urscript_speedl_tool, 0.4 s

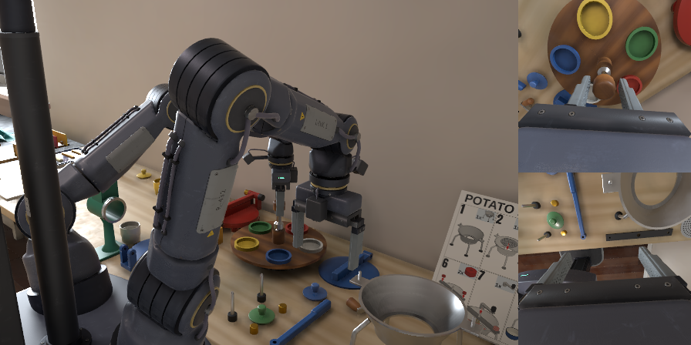R 124 435 790, 0 100 0, 75 0 -66, 110. L 61 540 1223, 0 100 0, 1 0 100, 46. Base. Camera 687, 0 34 94, 100 -1 0

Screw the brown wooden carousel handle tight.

speedl(in_tool([0.000, 0.000, 0.000, 0.00, 0.00, 0.00]), a=5) # right
rq_move(0) # right
speedl(in_tool([0.000, 0.000, 0.001, 0.00, 0.01, -0.28]), a=5) # left
rq_move(148) # left
set_base([0.000, 0.000, 0.000])
